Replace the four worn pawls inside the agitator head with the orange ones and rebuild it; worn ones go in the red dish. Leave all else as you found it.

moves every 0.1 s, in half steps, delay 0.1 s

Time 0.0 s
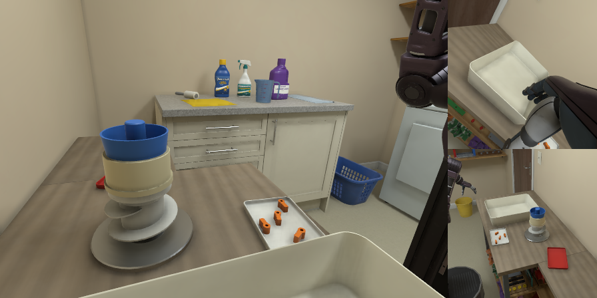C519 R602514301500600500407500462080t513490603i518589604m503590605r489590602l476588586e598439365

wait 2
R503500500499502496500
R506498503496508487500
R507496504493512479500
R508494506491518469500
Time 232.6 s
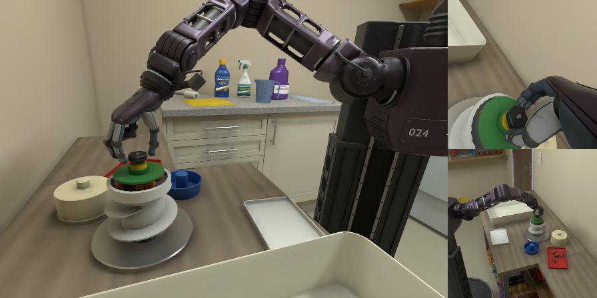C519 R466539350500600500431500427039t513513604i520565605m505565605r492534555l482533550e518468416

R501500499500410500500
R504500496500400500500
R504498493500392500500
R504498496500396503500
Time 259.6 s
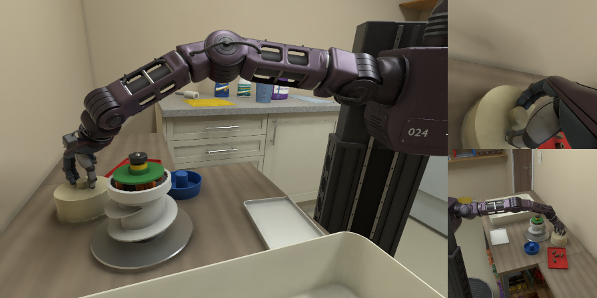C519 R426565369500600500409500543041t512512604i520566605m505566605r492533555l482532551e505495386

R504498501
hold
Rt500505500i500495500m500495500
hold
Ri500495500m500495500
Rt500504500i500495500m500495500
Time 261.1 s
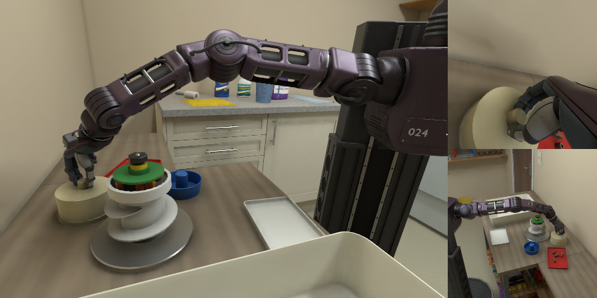C519 R426565369500600500409500542020t512521604i520554605m506554605r492534555l482533549e505495387

R506472500t502518495i499490498m499491497r500500498l501500498
R507446499i499490497m500490496r500500498l501500498
R510428496i498490497r500500498l500500498e511452506
R517420494m500491496r500500498l500500498
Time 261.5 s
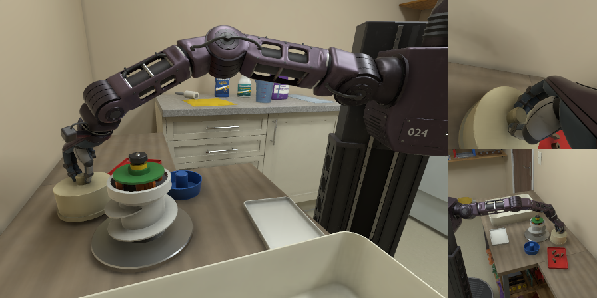C519 R426556369500600500409500542019t513522604i520553605m505553605r492534552l483533547e506489388

R525408489
R535398487r500500498l500500498
R542390483
R548392480e535424504
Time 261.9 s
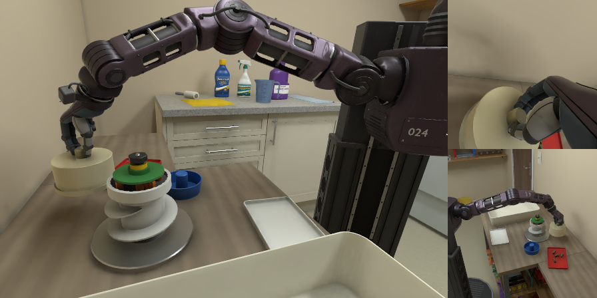C519 R431539366500600500409500542019t513522604i520553605m505553605r492533550l482533545e511474390

R558396473t501518495r500501498l500501499
R565406469
R569424467
R572444465
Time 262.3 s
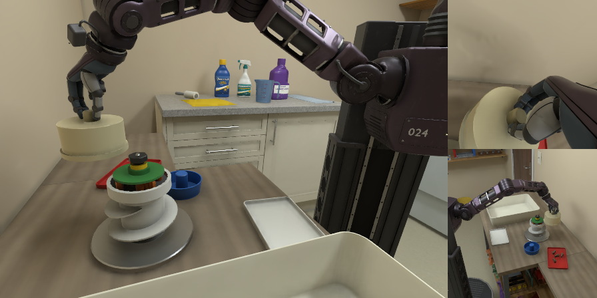C519 R443519361500600500410500543019t513522604i520553605m505553605r492534548l482534544e519458391

R585474457
R595496453e528468503
R588506457e513486513
R568506466e503496511
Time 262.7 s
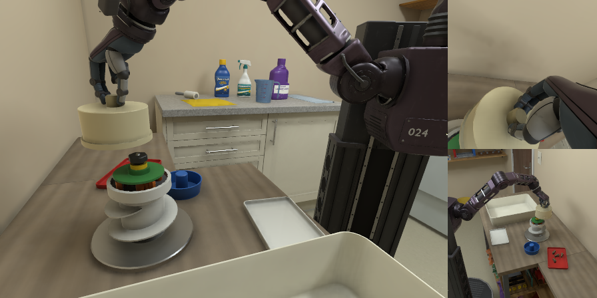C519 R460515353500600500409499543019t513522604i520553605m505553605r492534548l482534544e526451392

R540506480e500500503
R516502493e500502500
hold
hold
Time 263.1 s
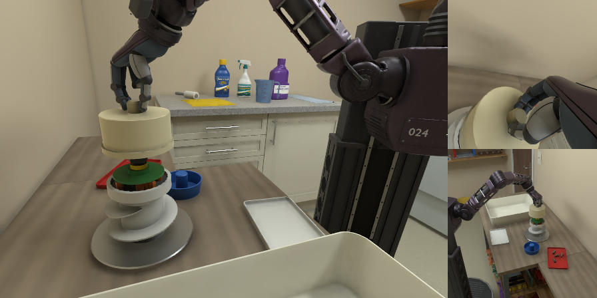C519 R466516350500600500409500542019t513522604i520553605m505553605r492534548l482534544e526451393

hold
hold
hold
R501500499
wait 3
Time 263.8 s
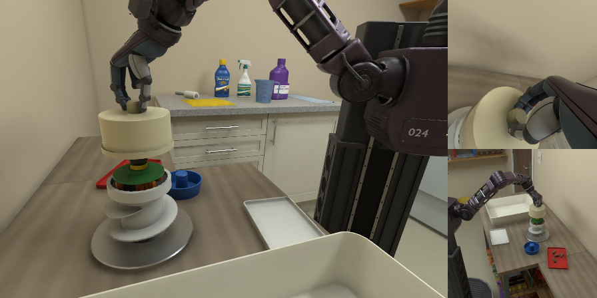C519 R466516349500600500409500542019t513522604i520553605m505553605r492534548l482534544e526451393

R500524503499500501500t501520494i499490497r500501499l500501499
R497548503497500503500t501522493i499489496m500490496
R499564501497500503500
R500560500r499501500
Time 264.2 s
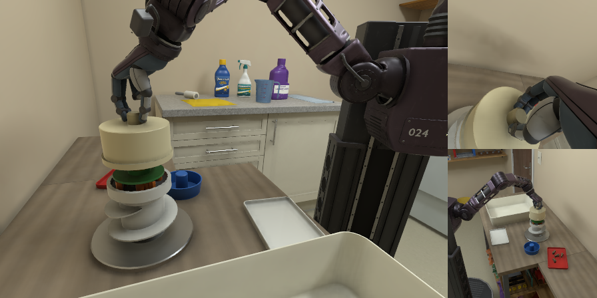C519 R466526350499600498410500543018t512522604i520552605m506553605r492535547l482535543e524453392

R503550500t502522492
R503536500
R503526500
R503524500
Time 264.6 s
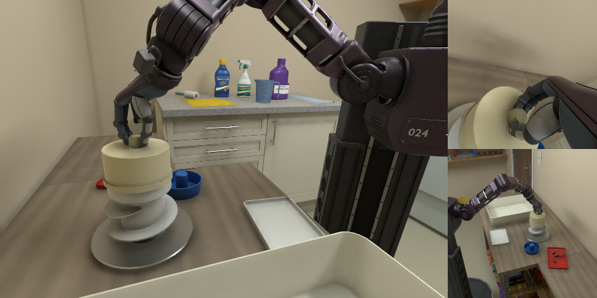C519 R465533350498600498410499543018t512522604i520552605m506553605r491536547l482535543e521457391

R503524500
R503530500
R501534501
R500534500
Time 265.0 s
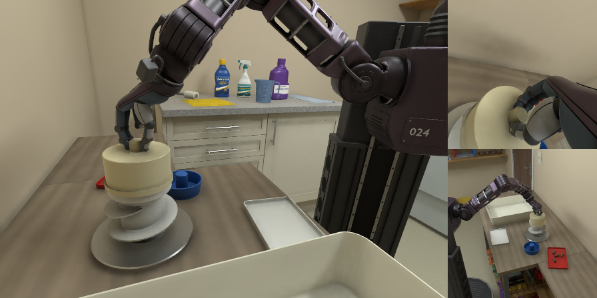C519 R466534350497600498409498542018t512522603i521553605m506553605r491536547l482535543e520458390

R500530500
R500522500
R500508500
R501492501e506492500
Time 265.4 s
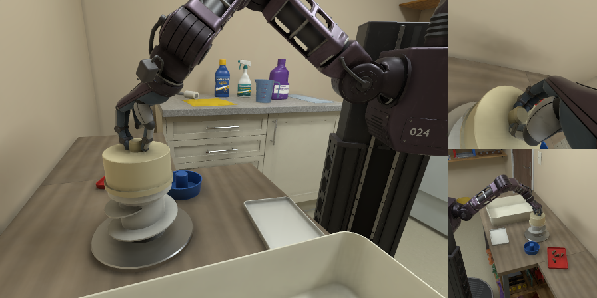C519 R466534350498600498409499542018t512522603i521553605m506553605r491536547l482535543e520458391

R501490501e507490499
hold
R503494500500500500500
R503494500
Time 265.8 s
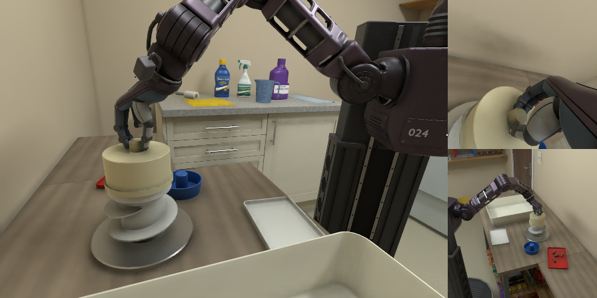C519 R466534350499600498410500543018t512522604i521552605m506553605r491536547l482535543e521457391

hold
Rt502512498i499495499m500494498
Rt500499500i500499500m500499500
Rt500498500i500502500m500502500
Rt500496500i500504500m500504500
R503496500t500491499i500512499m500512499r500500501l500500501
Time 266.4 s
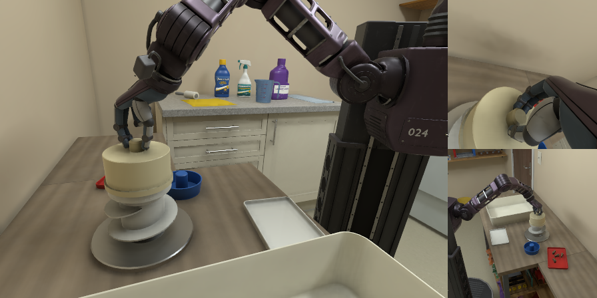C519 R466533350499600498409500543025t512518604i521555605m506556606r491536547l482535543e521456391

Rt501483500i500520500m500519500r500499504l501498502
Rt501488500i499516500m500516500r500499503l501498504
Rm500509500r500499505l500499503
Rl500500502
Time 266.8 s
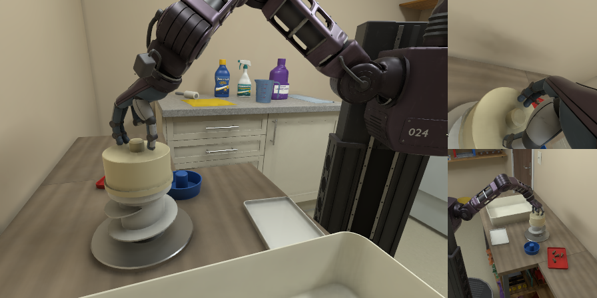C519 R465533350499600498410500543055t512505604i520573605m506573606r491535551l482533546e521456391

Rr500500503l500501503
R503486500
R503464500r500500502
R504458501500498500500l500500501
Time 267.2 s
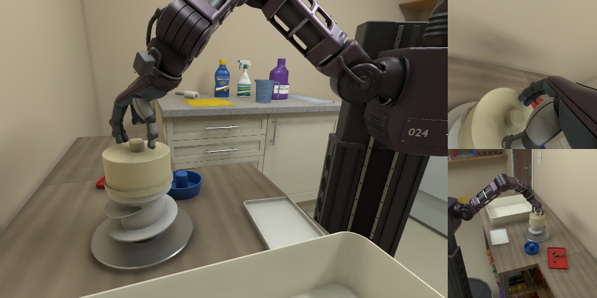C519 R465530350499600498410500543056t513505604i520573605m506573605r491535554l482534549e522455391

R504470504500494500500
R504492513500488500500r500499501
R504508518500482500500
R509514525500474500500
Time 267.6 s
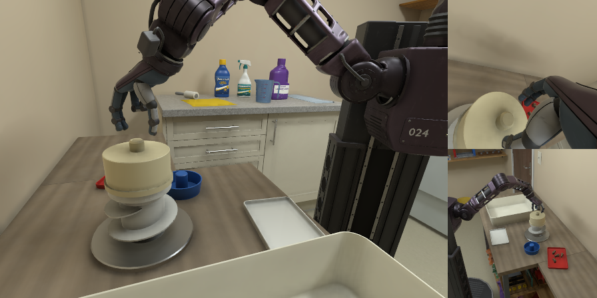C519 R466527352499600498406500535056t513505604i520573605m506573605r491534555l481534549e523454396

R511508531500468500500
R513500535500464500500
R513498538501462501500e511510571
R513500538503462500500e510516575
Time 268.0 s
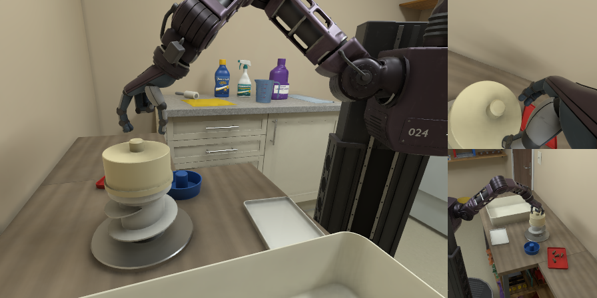C519 R468528359499600498401500512056t513505604i520573605m506573605r491534556l481534549e526454408

R513502538501462499500
R511500537500462500500
R511500537500462500500
R511504537501462501500
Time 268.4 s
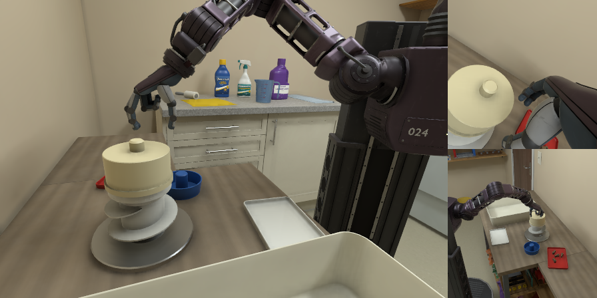C519 R470529367500600498401500484056t513505604i520573605m506573605r491534556l481534549e530456422

R511512537501462501500
R511526537501462499500
R511542537501460499500
R510552538500460500500
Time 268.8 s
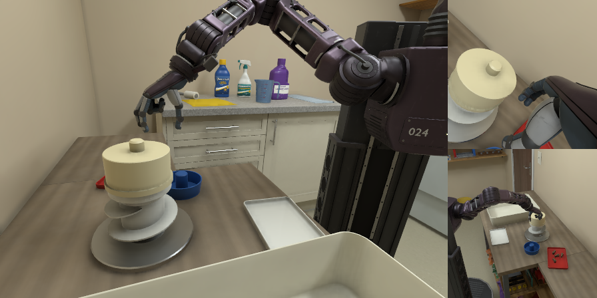C519 R472534375500600499409500458056t513505604i520573605m506573605r491534556l481534549e533461431

R513558538501462501500
R513558538501462501500
R511556537503462500500
R511556537503460500500
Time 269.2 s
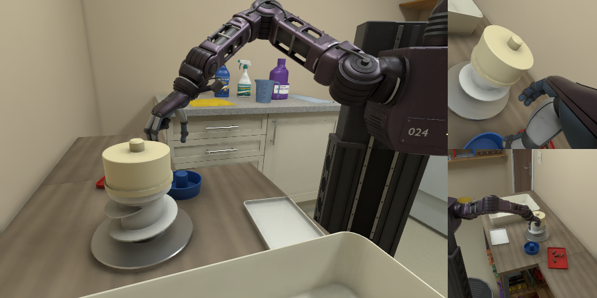C519 R474546383500600499424500435056t513505604i520573605m506573605r491534556l481534549e533470441

R511558537501460501500
R513556535500460500500
R513556535501460501500
R511550531503464500500
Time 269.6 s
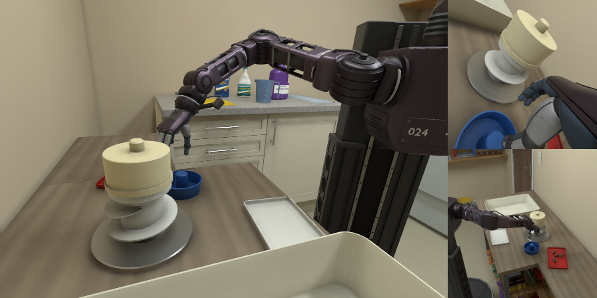C519 R476557391500600499444499417056t513505604i520573605m506573605r491534556l481534549e535489451

R509542525503470500500
R504526516501480501500
R503512506
hold
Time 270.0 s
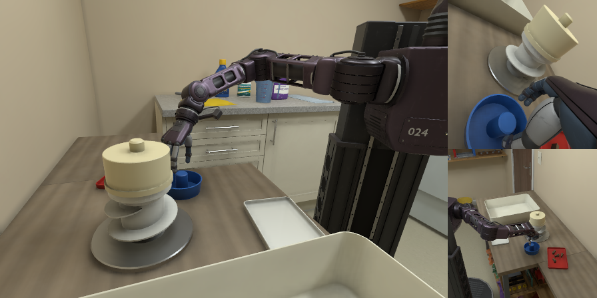C519 R477564395500600500457500410056t513505604i520573605m506573605r491534556l481534549e536499453

hold
R501498499
R501502499
R503516500
R503530500
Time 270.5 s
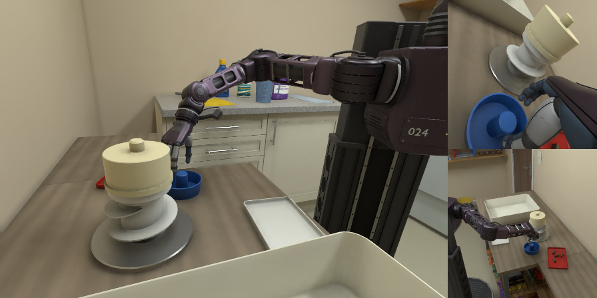C519 R477565395500600500457500410056t513505604i520573605m506573605r491534556l481534549e536499453

R503538500
R503540500
R503534497
R503526497
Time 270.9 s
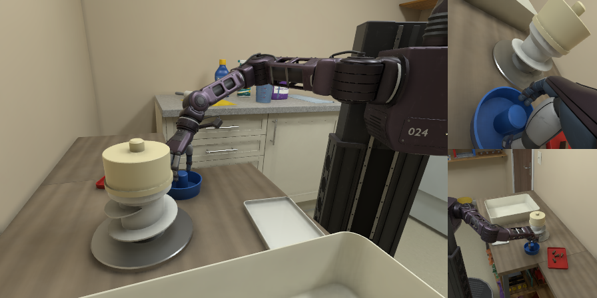C519 R477572396500600500457500410056t513505604i520573605m506573605r491534556l481534549e535503453

R501514496
hold
hold
hold
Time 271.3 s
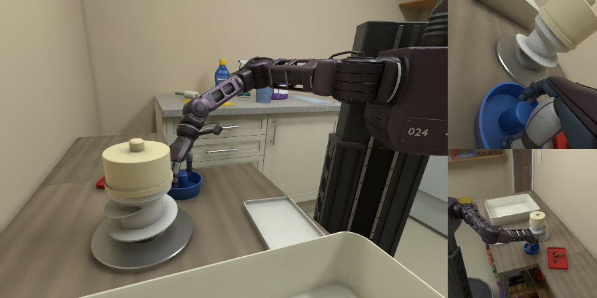C519 R477575395500600500457500410056t513505604i520573605m506573605r491534556l481534549e535504452

Rt500507501i500495500m500495500l501499501
hold
Rt500506500i500495500m500495500
Rt500504500i500495500m500495500
Rt500503500i500495500m500495500
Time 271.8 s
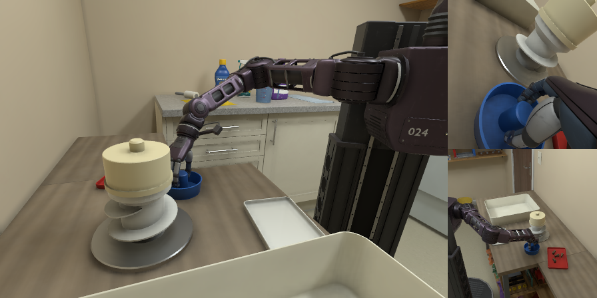C519 R477575395500600500457500410043t513512605i520567605m506568605r491533556l482533550e535504452

Rt500504500i500495500m500495500
Rt500504500i500495500m500495500
Rt500504500i500495500m500495500
Rt500504500i500495500m500495500
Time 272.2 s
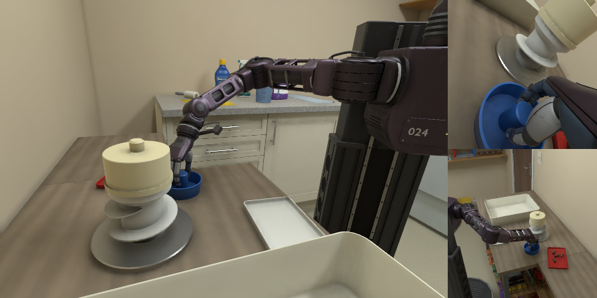C519 R477575395500600500457500410033t513516605i520561605m506561605r491533556l482533550e535504452

Rt500505500i500495500m500494500
Rt500502500i500495500m500494500
Rt500503499i500499499m500499499
Rt500508498i500498499m499498498r500501499l500500499
Rt501514497i499496499m499497498r500500497l500500498
R500484494i499495499m499495498l501500498
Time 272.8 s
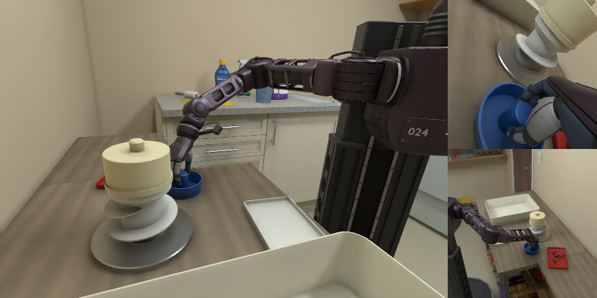C519 R477575395500600500457500410028t512518604i520559605m505558605r491534555l482533549e535504452

R499454484i499493499m500494499l501500498
R496424476m500493498r500500498l501501498
R494404469m500494498r500500498
R494392466r500500498l500500498
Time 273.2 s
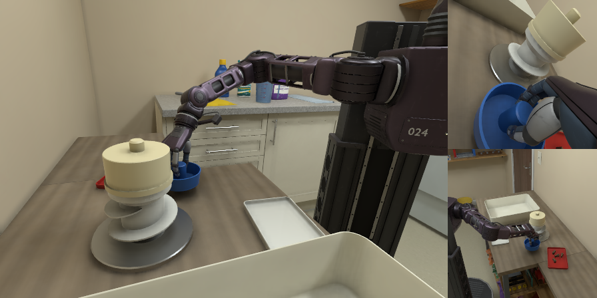C519 R476562392500600500457500410027t513519604i520558605m505558605r491534552l483534547e535497452

R494388463e493446484
R494388463r500500498l500500498
R494390463
R491392460
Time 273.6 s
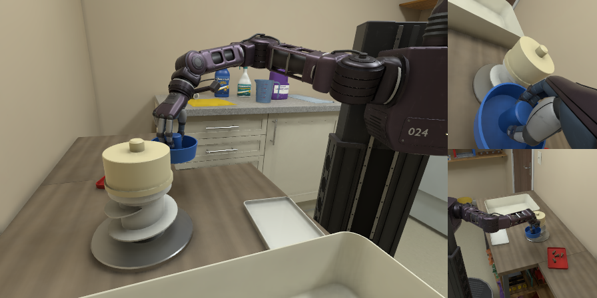C519 R475539385500600500457500410027t513519604i520558605m505558605r492533550l482533545e534486449

R490394456r500501498l500501499
R487410439
R483432418
R477460398
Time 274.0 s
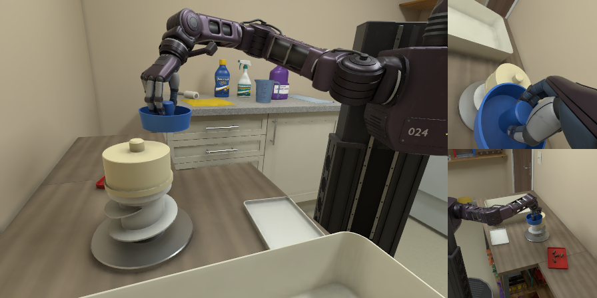C519 R472520373500600500457500410027t513519604i520558605m505558605r492534548l482534544e528480440

R474486390500500500500e443488421
R476502397
R480508415i499493498r500501499l500501499
R489506443
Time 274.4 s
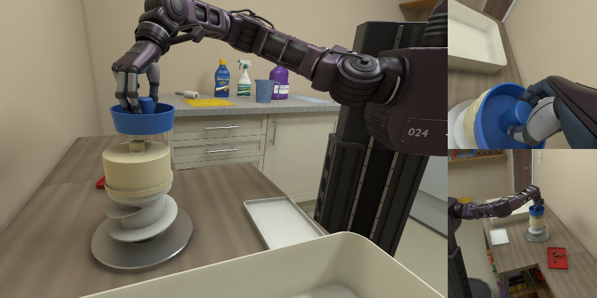C519 R467519353500600501457501410027t513519604i520558605m505558605r492534548l482535544e517479425

R496502473
hold
hold
hold
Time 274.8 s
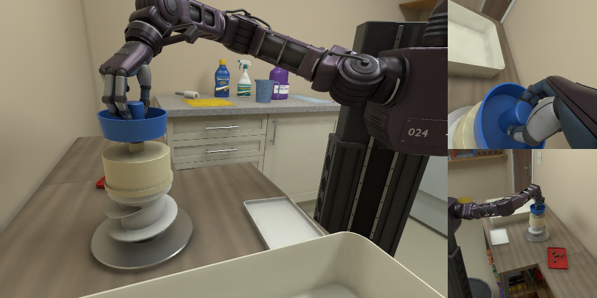C519 R466520349500600500457500410027t513518604i520558605m505558605r492535547l482535543e516479423

R503516500
R503532500
R503534497
R503526497
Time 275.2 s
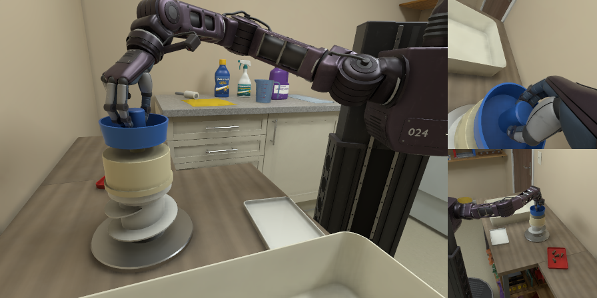C519 R466525349500600500457500410027t513518604i520558605m505558605r492535547l482535543e516481423

R501520499
R503516500
R503510500
hold
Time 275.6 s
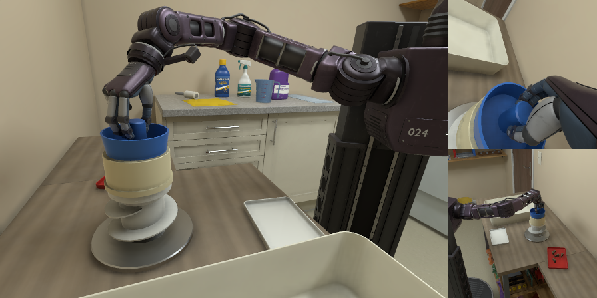C519 R466528349500600500457500410027t513518604i520558605m505558605r492535547l482535543e515481424

hold
Rt500509498i499495499m500496499r500501500
Rt500503500i500498500m500499500
R501498499t500499500i500501500m500501500r500499500
Rt500497500i500503500m500503500r500499500
Rt500495500i500505500m500505500
Rt500483500i500517500m500517500r500500503l501498502
Rt500482500i500520500m500520500r500499503l500499502
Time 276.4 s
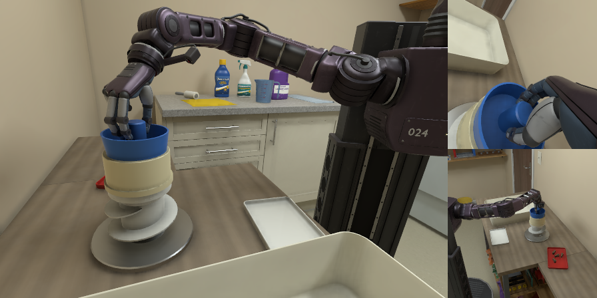C519 R466528349500600500457500410040t512512605i520565606m505564605r492535548l482535543e515481423

Ri500516500r500501504l500499504
Rr500499505l500499503
Rt500498500l501498503
R501496499l501499503
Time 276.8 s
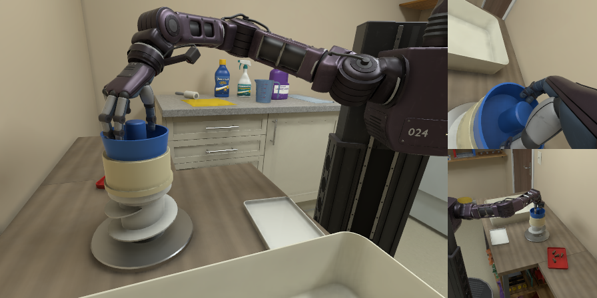C519 R466528349500600500457500410070t512498605i520581606m505580605r492534554l482533547e515481423

R503480500r500500502
R504460499
R510444501l500500501
R520438503
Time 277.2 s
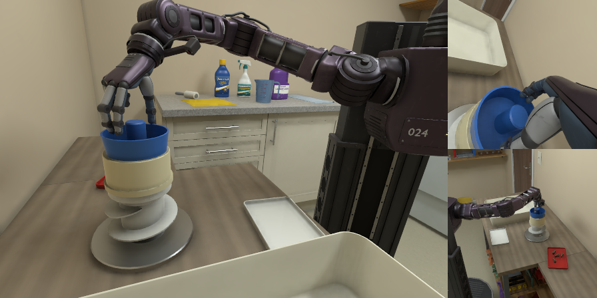C519 R467520350500600500457500410070t512498605i520581606m505580605r492534555l482533549e516480424

R541446513
R559460520
R564470521e537470537
R554478517
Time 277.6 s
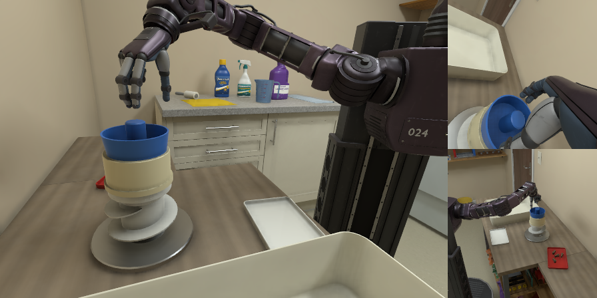C519 R476512353499600500457500410070t512498605i520581606m505580605r492534555l482533550e522474430

R533488510
R513496501
hold
hold
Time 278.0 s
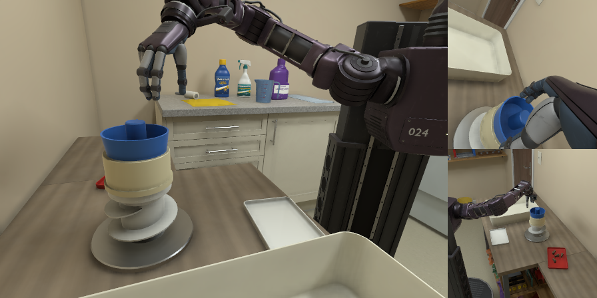C519 R480511355500600500457500410070t512498605i520581606m505580605r492534555l482533550e525472432

hold
hold
hold
hold
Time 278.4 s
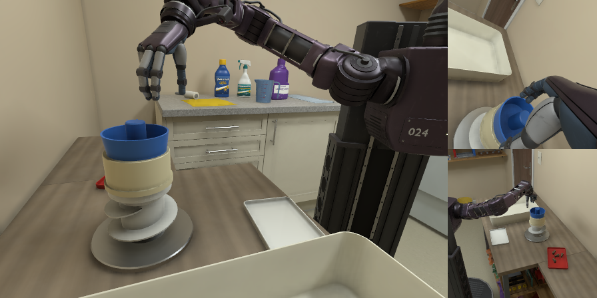C519 R480511355500600500457500410070t512498605i520581606m505580605r492534555l482533550e525472432

hold
hold
hold
hold
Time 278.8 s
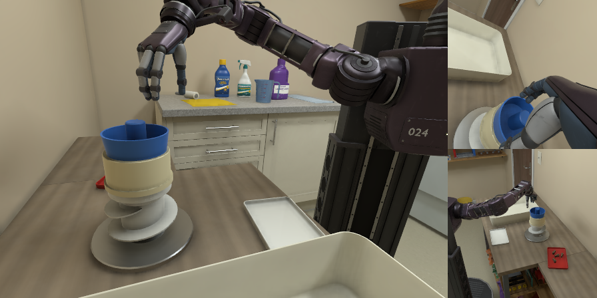C519 R480511355500600500457500410070t512498605i520581606m505580605r492534555l482533550e525472432

done
